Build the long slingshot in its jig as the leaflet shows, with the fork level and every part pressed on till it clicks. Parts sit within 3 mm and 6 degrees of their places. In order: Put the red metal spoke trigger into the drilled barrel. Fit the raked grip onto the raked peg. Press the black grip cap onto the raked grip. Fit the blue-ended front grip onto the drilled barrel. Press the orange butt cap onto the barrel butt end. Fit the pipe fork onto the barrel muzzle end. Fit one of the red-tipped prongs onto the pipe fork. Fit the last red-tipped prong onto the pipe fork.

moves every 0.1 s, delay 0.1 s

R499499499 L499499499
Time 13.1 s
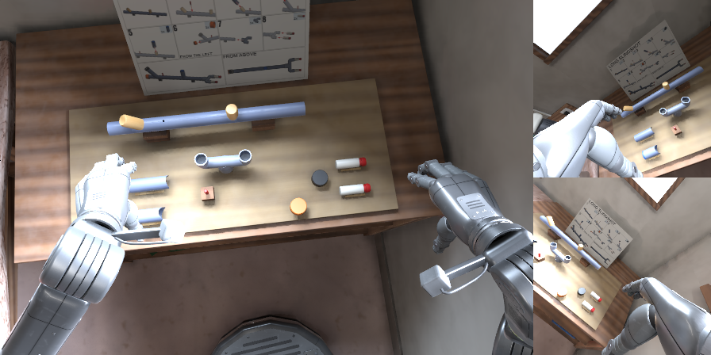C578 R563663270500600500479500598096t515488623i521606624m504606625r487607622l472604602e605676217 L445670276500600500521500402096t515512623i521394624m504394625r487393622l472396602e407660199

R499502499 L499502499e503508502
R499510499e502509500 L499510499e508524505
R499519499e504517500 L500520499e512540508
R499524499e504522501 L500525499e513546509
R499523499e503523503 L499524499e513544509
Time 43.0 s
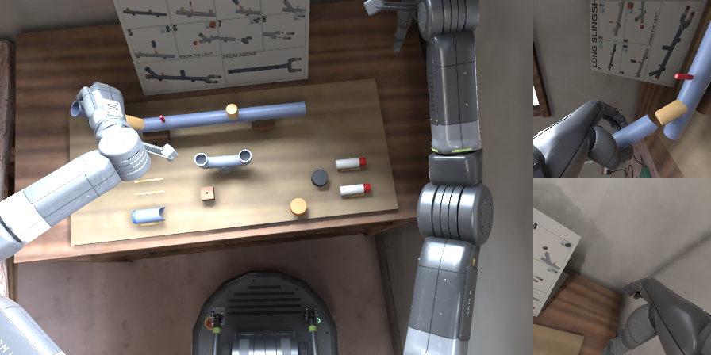C578 R565683368501600505510495599096t515488623i521606624m504606625r487607622l472604602e575664269 L410707329431571513493512401026t515475624i523434625m506434625r490457556l478458551e386656246

L502501500499500500500
L503504501497500499500t500484496m499508497
L506506501497500498500t500486496i499508498m499507497
L507508500t500487497i500507499
L507507499t501488497i500506499m500506498
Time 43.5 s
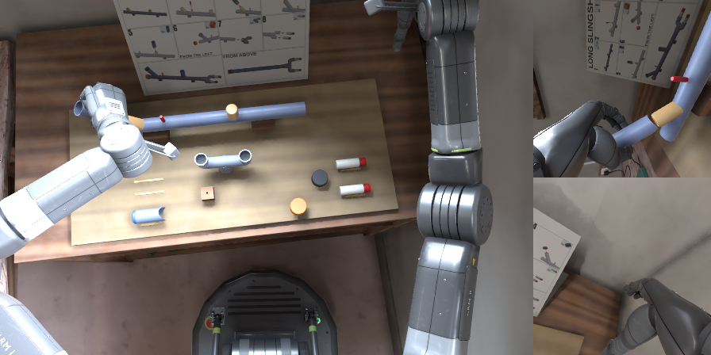C578 R565684368500600505510495599096t515488623i521606624m504606625r487607622l472604602e575664269 L412709329432572511493509401026t514475624i523434625m506434625r490457556l478458551e387656247

Lm500505498
Lt501489497
Li499505498
Lt501490498
L501500499t501487497i499506498
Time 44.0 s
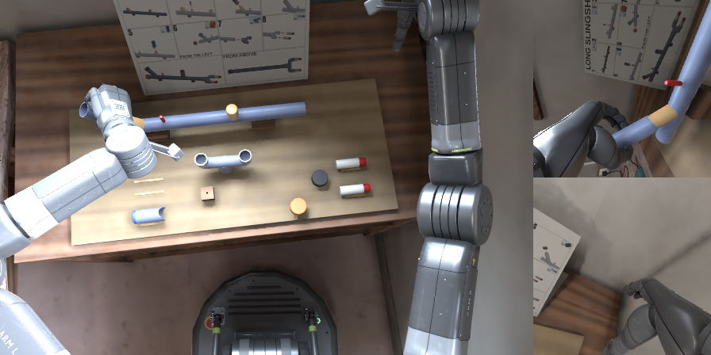C578 R565684368500600505510495599096t515488623i521606624m504606625r487607622l472604602e575664269 L413711329432572511493509401027t515476624i524434625m506434625r490457556l478458551e388657248

L505505500t501484496i499507498m500507497
L510511500t501483496i499508498
L513515501t501482496m500508498
L513516500
L512515500
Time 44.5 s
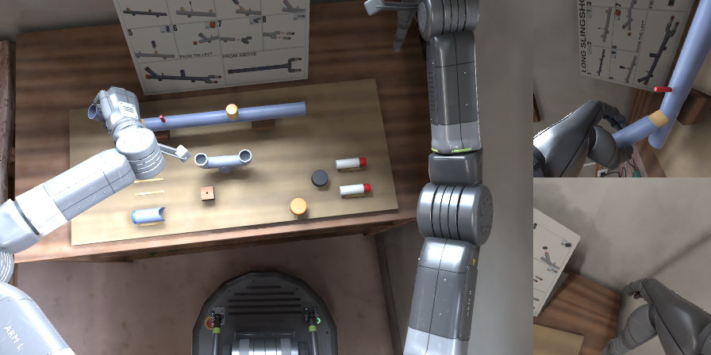C578 R565684368500600505510495599096t515488623i521606624m504606625r487607622l472604602e575664269 L416716330432572511493509401026t514475624i524434625m507433625r490457556l478458551e390659250

L511513500t502484496m499508497
L509511500t502486496i499508498m499507497
L508508499t501487497i499507498
L505505499t502488497i499506499m500506498
L504504499
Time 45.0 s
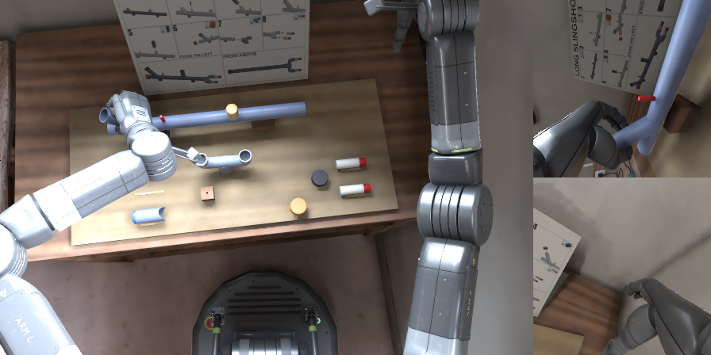C578 R565683368501600505510495599096t515488623i521606624m504606625r487607622l472604602e575664269 L420721330431572511494510401026t513476624i523434625m506434625r490457556l478458551e393663253

Lt504486497
L503502499
L500498498
L497494498
L497494498
Lt504487497
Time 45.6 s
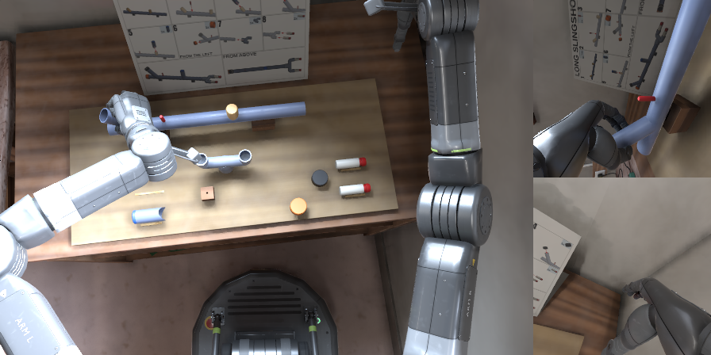C578 R565684368500600505510495599096t515488623i521606624m504606625r487607622l472604602e574664269 L420721330432572511493509401027t514476624i523433626m506434625r490457556l478458551e393663252

hold
Lt502488497m499505498
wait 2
L500499499t502491498i500505499m500504499
L501500499t501497500i500502500m500501500
Lt500501500i500499500m500499500
